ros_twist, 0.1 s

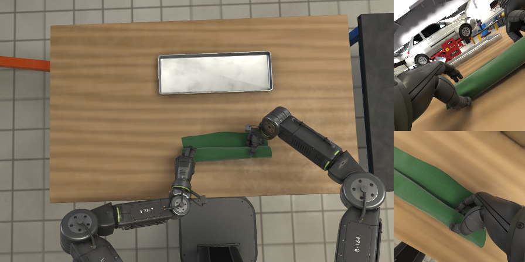R 477 -96 893, -80 23 -55, 56 0 -83, 23, tips 14 20 105, 20 55 106, 6 56 106, -9 36 47, -18 35 43. L 460 112 891, 40 -23 -89, -91 1 -41, 46, tips 13 -10 105, 20 -68 106, 5 -69 105, -8 -33 56, -18 -33 50. Base. Camera 473 90 1939, 8 0 -100, -4 -100 -1

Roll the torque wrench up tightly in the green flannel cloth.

right_twist: {linear: {x: 0.003, y: -0.003, z: -0.002}, angular: {x: 0.00, y: 0.00, z: 0.00}}
right_gripper: {position: 0.008}
right_thumb: {thumb_x: 0.000, thumb_y: 0.000, thumb_z: 0.000}
right_index: {index_x: 0.000, index_y: 0.000, index_z: 0.000}
right_middle: {middle_x: 0.000, middle_y: 0.000, middle_z: 0.000}
right_ring: {ring_x: 0.000, ring_y: 0.000, ring_z: 0.000}
right_little: {little_x: 0.000, little_y: 0.000, little_z: 0.000}
left_twist: {linear: {x: 0.000, y: 0.000, z: 0.000}, angular: {x: 0.00, y: 0.00, z: 0.00}}
left_gripper: {position: 0.045}
left_thumb: {thumb_x: 0.000, thumb_y: 0.000, thumb_z: 0.000}
left_index: {index_x: 0.000, index_y: 0.000, index_z: 0.000}
left_middle: {middle_x: 0.000, middle_y: 0.000, middle_z: 0.000}
left_ring: {ring_x: 0.000, ring_y: 0.000, ring_z: 0.000}
left_little: {little_x: 0.000, little_y: 0.000, little_z: 0.000}
cmd_vel: {linear: {x: 0.000, y: 0.000}, angular: {z: 0.00}}
